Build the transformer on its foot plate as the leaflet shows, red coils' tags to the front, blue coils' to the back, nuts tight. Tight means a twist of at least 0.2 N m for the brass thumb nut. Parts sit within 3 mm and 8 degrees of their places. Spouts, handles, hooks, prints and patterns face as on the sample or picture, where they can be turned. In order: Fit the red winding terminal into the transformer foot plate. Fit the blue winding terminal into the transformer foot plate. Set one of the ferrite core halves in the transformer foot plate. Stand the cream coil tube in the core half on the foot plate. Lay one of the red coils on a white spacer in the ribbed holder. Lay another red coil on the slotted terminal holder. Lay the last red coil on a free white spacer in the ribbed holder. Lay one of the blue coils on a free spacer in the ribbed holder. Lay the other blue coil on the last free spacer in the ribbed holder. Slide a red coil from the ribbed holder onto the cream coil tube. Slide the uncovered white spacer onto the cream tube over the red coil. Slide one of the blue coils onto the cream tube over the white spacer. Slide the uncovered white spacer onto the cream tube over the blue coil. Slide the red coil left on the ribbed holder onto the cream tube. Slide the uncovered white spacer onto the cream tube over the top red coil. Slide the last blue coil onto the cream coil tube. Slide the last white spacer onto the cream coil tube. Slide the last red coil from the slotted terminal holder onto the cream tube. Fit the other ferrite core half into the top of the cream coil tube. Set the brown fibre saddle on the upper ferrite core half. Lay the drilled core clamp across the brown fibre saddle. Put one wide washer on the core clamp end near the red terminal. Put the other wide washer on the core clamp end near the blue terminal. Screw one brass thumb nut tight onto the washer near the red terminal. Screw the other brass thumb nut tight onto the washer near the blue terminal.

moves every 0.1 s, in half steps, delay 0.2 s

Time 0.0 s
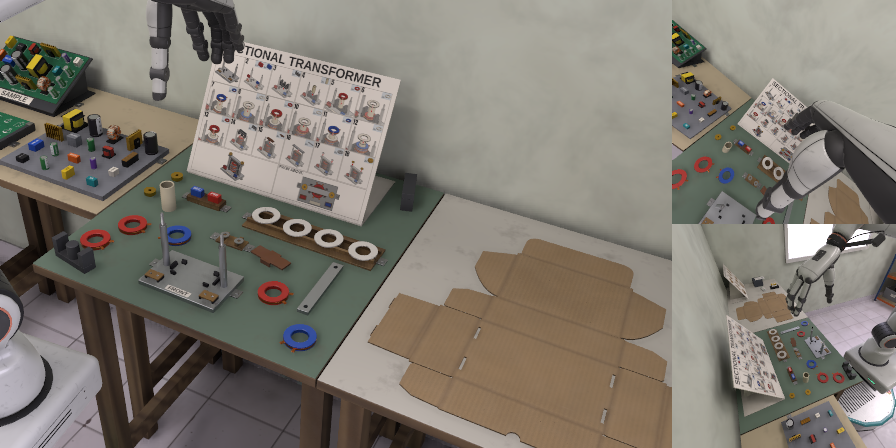C536 R441632539501600500534500594137t521485675i530648677m506649678r482650673l460647646e359605446

hold
B499497500
B495489500
B490477500
B485466501
B481457501
B478450500
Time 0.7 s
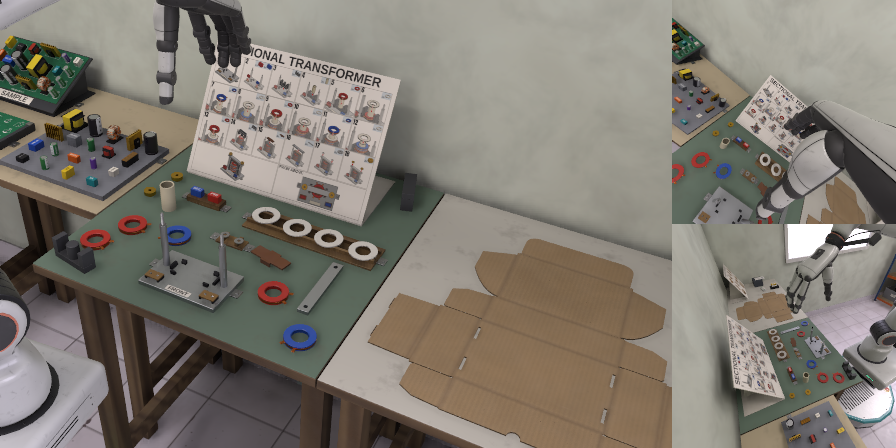C536 R448632533501600500534500594137t521485675i530648677m506649678r482650673l460647646e366605440

B476445500
B474442501
B474441501
B476444501
B477448501
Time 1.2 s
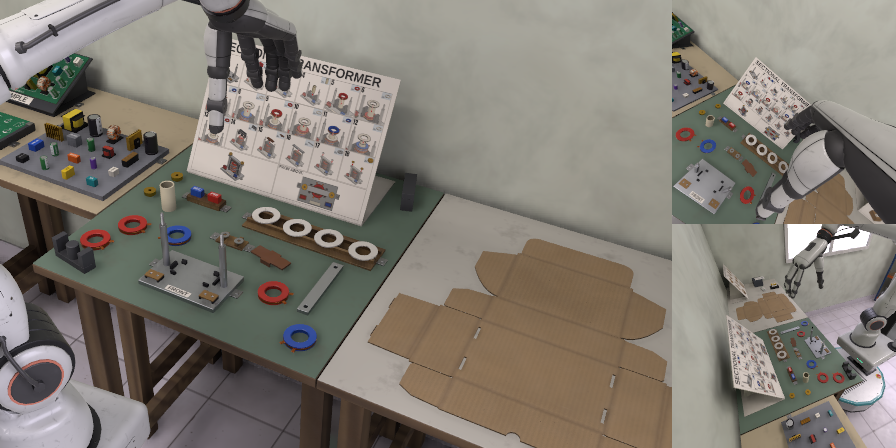C536 R472632509501600500534500594137t521484675i530648677m506649678r482650673l460647646e390605417

B480456500
B484464500
B489473501
B493484501
R497500503
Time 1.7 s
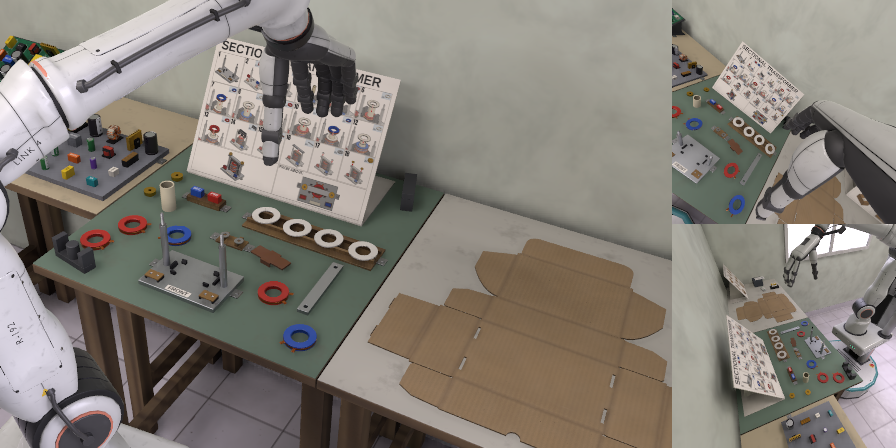C536 R490632492500600501534499594137t521484675i530648677m506649678r482650673l460647646e408605400

hold
hold
hold
hold
R500498500
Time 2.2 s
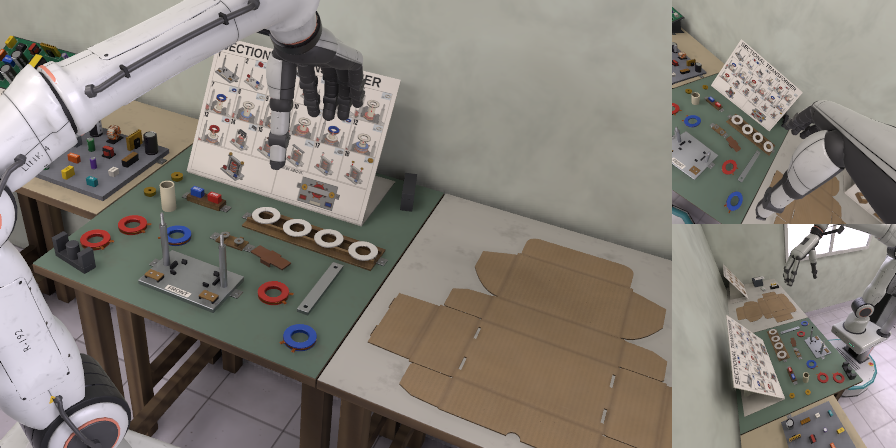C536 R491632492501600500534500594137t521484675i530648677m506649678r482650673l460647646e409605399

R500488500e500488500
R500476500e500476500
R501472498e500472500
R501482498e500480500
hold
hold
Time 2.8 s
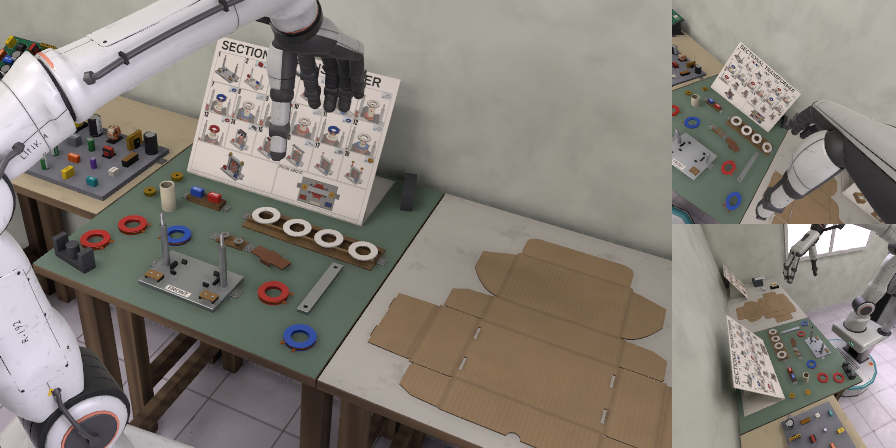C536 R491627492501600500534500594137t521484675i530648677m506649678r482650673l460647646e409600399

hold
R500498500
hold
Rm500498500
Ri497500500m500479499r500489502l500498501
Ri494500500m500442482r500447494l502472509
Ri493500499m502423449r502412457l508428497
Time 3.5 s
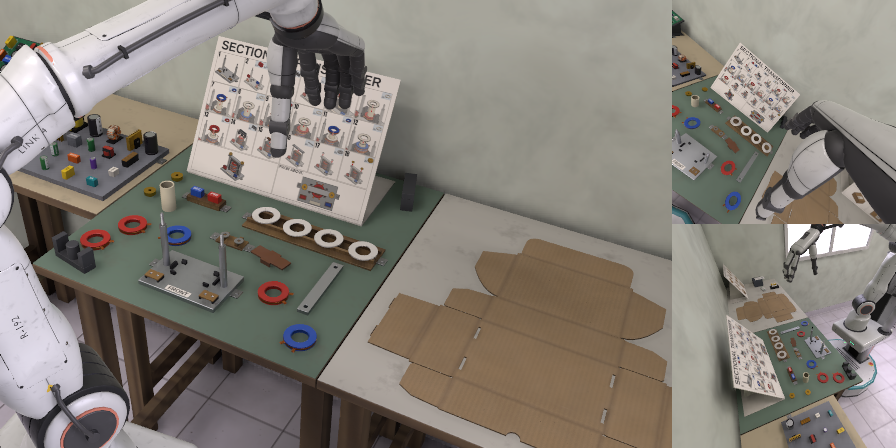C536 R491627492501600500534500594137t521485675i530648677m506648678r482650673l460647646e409600399

Ri495500499m503439433r504425428l510413459
Rm503472449r502464436l506442434
Rr501493468l502480447
Rm500499493r501499493l500500475
Rr501500497l501500496
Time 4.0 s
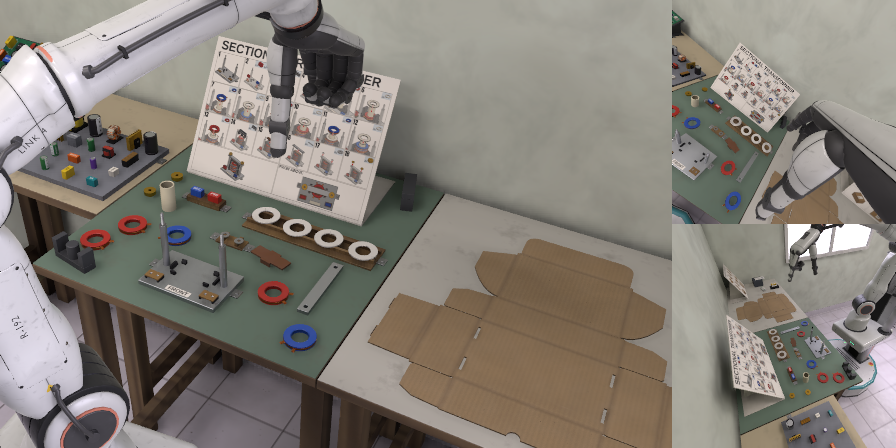C536 R491627492501600500534500594100t521484675i522648676m509562609r485557603l469554600e409600399

Rr501500497l501500497
Rr500500497l501501498
Ri499498501r500501495l500501497
R500492500t500506501i499487502l500501498
R500482500t500511501i500481502
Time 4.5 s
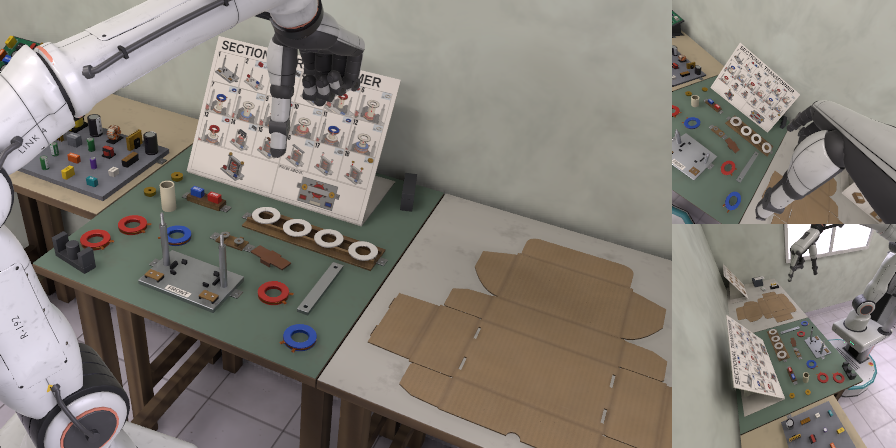C536 R491627492501600500534500594100t521484675i522648676m508562606r486556597l470555586e409600399

R495486509500506500500t500512501i500485501
R487504523497514501500t500513500i500489500
R479522533497520501500t500513500i500489500
R476536540497522501500t500513500i500489500
R475542542496524500500t500513500i500489500
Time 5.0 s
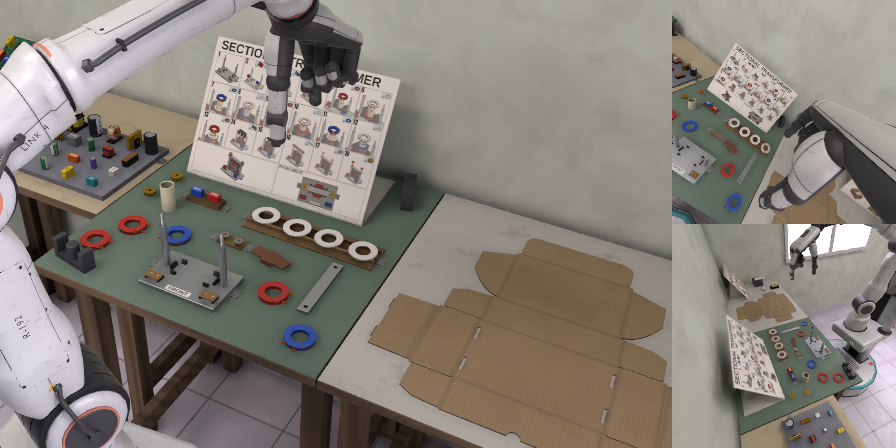C536 R489626495500600499541501591073t522500677i521627678m508562606r486557594l470556585e411600398

R475544542495526502500t500512500i500488492
R475542542497526501500t500510499i500488487
R475544542499526502500t500509494i502489480
R475542542499526502500t500510487i502490486
R475544542497526503500t501509484i502490492
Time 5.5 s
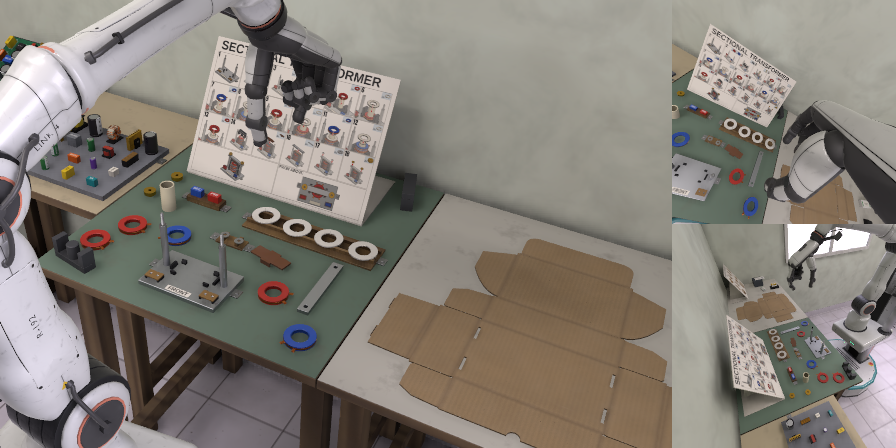C536 R482638507497600495561505579044t522519676i522606668m508562606r486557594l470556585e415600397

R475544542497524503500t500503491i501491498
R474544544499524504500t501506490
R477542543499526504500t501510494
R478544541499526504500t502511495
R475544542499526504500t500501501
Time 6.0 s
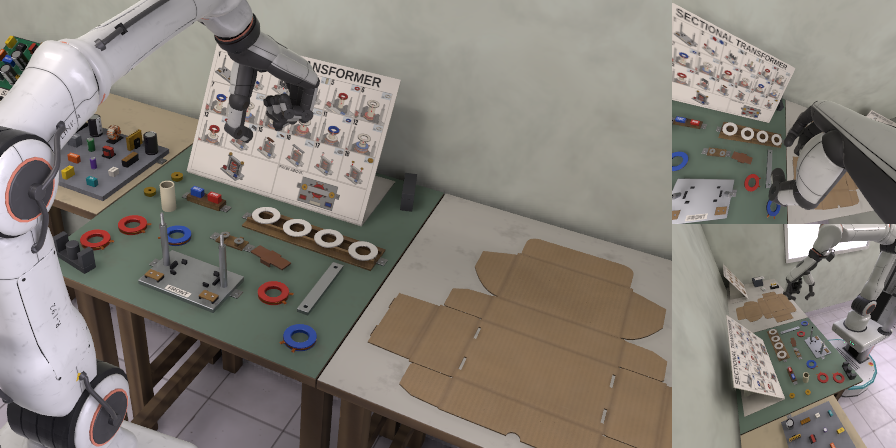C536 R475650519493600494579509561025t523531658i524593657m508562605r486557594l470556585e420599404

R476542540499526504500t500502501i502491497m500500498r500500498l500500498
R476542540499526504500t500501499i500499500m501500500r499500500l501500500
R476544540499524504500t501505497i500497499
R476544540499524504500t501503498i499504501m500500502r500500501l500500501
R478542541499526504500
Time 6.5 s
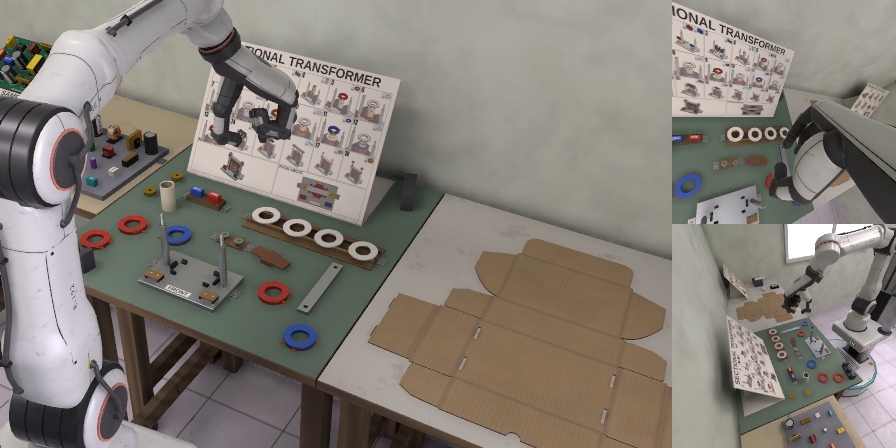C536 R468663530488599495591513539015t524539655i525589656m509561604r486557593l470556584e424599417

R476544540498526506500
R476544540500524506500
R476542540500526504500
R477542538500526504500
R477542538500524504500
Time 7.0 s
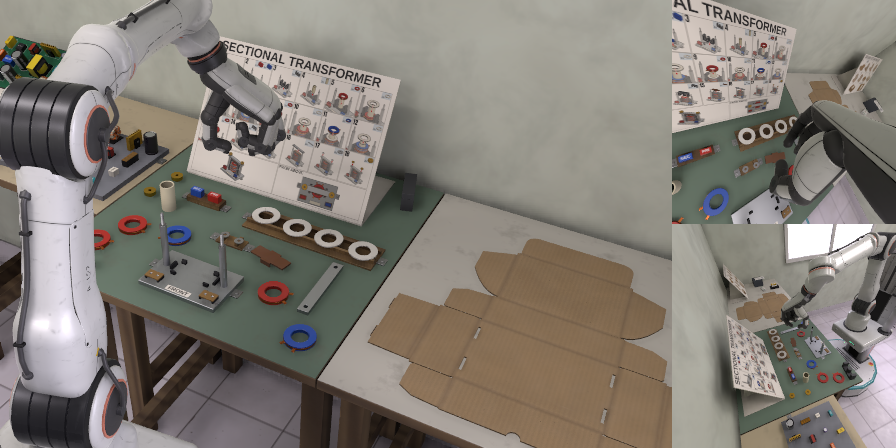C536 R461675542482598497597518515014t524542654i525592656m509561606r486557594l469556584e426602434

R477542538500524504500
R476542540500526504500
R476544540500526504500
R476544540502526505500
R477542538502526505500
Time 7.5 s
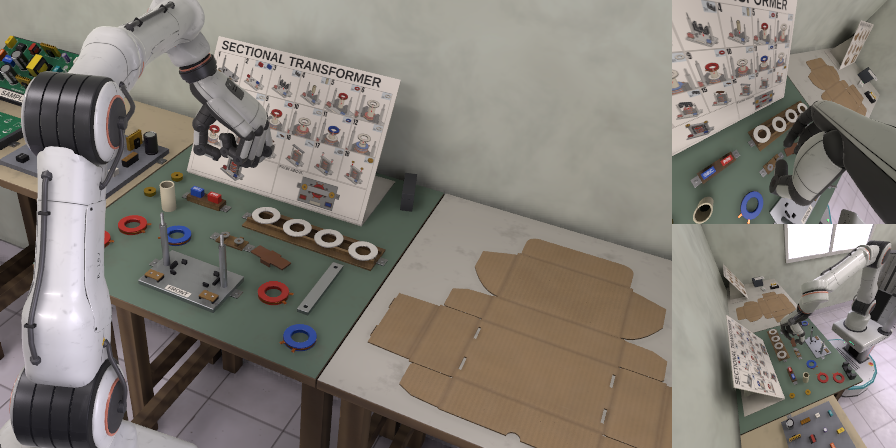C536 R455687554479598502597521490014t524542654i525592656m509561606r486557594l469556584e426609450

R477542536502524505500
R477542538502524505500
R477540536502524505500
R479538533503522503500
R484534524503516503500
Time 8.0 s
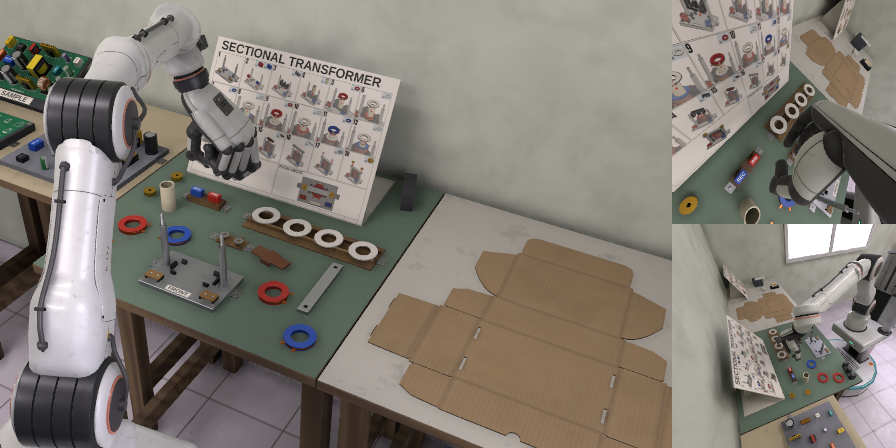C536 R448699566476597508591526467014t524542654i525592656m509561606r486557594l469556584e425619465

R492530514501510503500
R498524506
R500518500
R501510498502500501500
R501506496
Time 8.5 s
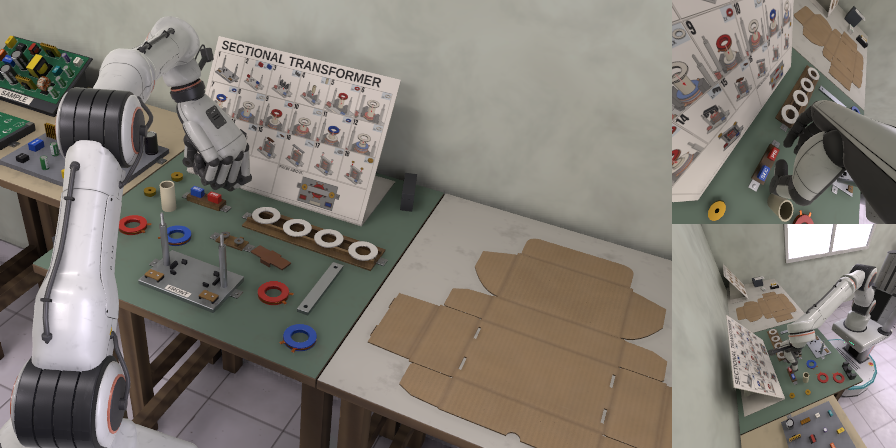C536 R444709571475596512586527458014t524542654i525592656m509561606r486557594l469556584e425624471

hold
hold
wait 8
R501496496
hold
hold
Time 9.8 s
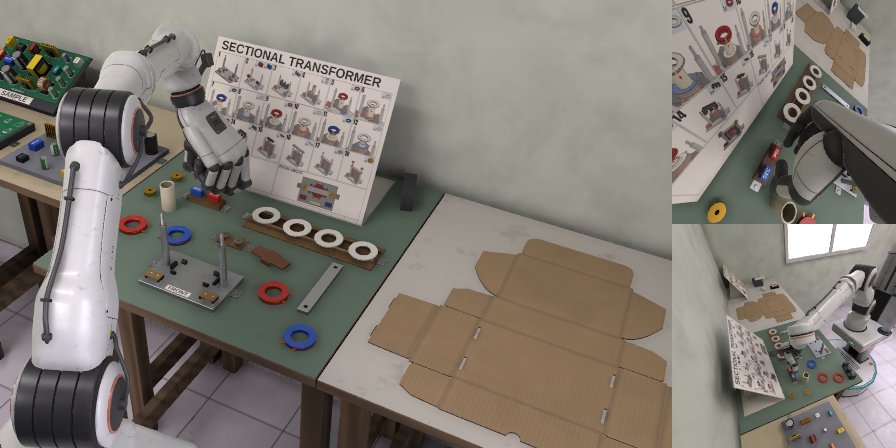C536 R444710571475596512586528458014t524542654i525592656m509561606r486557594l469556584e425623471

hold
R504510500
R506522502
R504530501
R503530499503500499500
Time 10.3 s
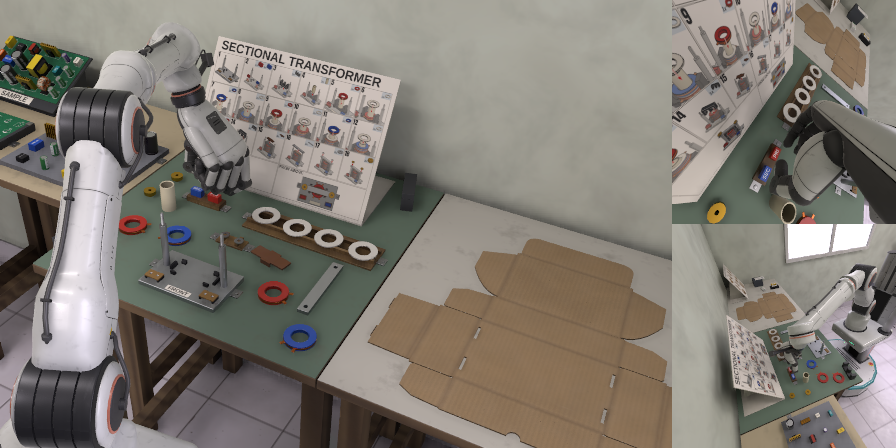C536 R445711571475596512586528458014t524542654i525592656m509561606r486557594l469556584e425624471

R501524496
R501514498
R501506498
hold
hold
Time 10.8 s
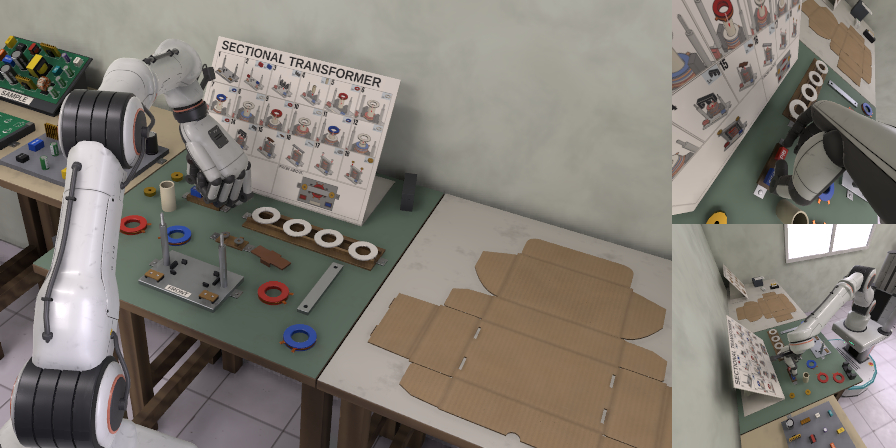C536 R445718572476596513586528458014t524542654i525592656m509561606r486557594l469556584e425625472

hold
Rt500503500i500498500
Rt500505500i500496500
Ri500496500
Ri500495500
Rt500498500i501495500
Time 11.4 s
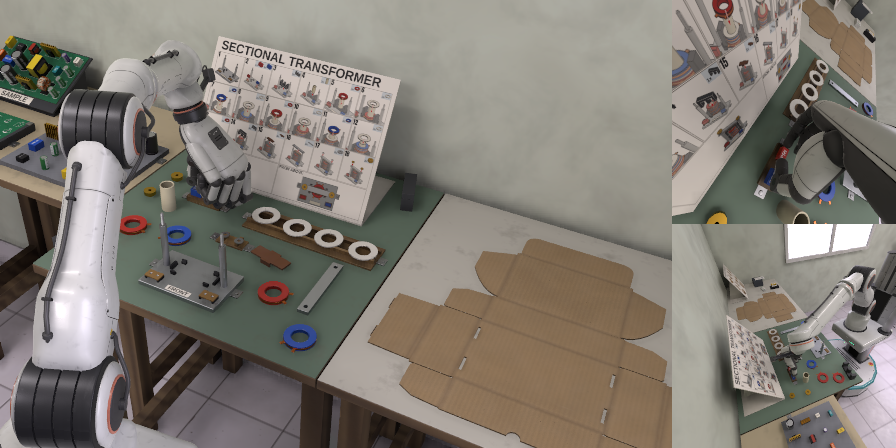C536 R445718572476596513586528458008t524546654i525589656m509561606r486557594l469556584e425625472

Rt500499500i500498499m500501499r500500499
Rt501502499i501497498m500500496r500501497l501500497
Rt501506498i501497498m500499495r500500496l501501496
Rm500500495r500500496
Rt500507498i500495498m500500495r500500496l501501496
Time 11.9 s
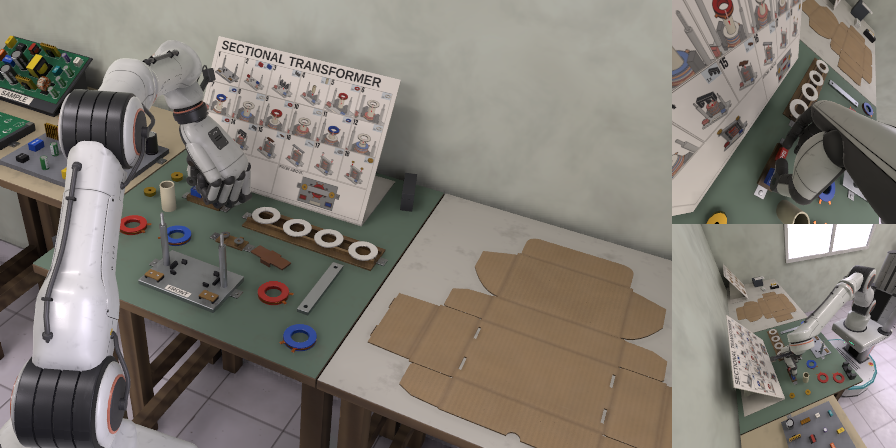C536 R445718572476596513586528458009t525544654i526587656m509561602r486557591l470556582e425625472

Rm500500495r500500496
Rm500500496r500500496l501501497
R501496498m500500496r500501496l500501497
R501488498m500500496r499501496l500501497
R500476494m500500496r499501496l500501497
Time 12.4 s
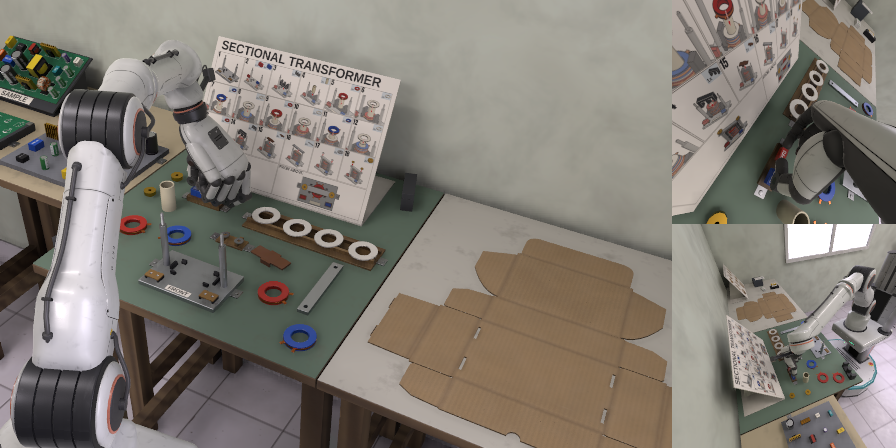C536 R445718572476596513586528458008t524545655i525587656m509561595r486557585l470557577e425625472

R496462481
R491454462m500502498r500501497l500501497
R485450440
R479450421m500502498r500502498
R476450413
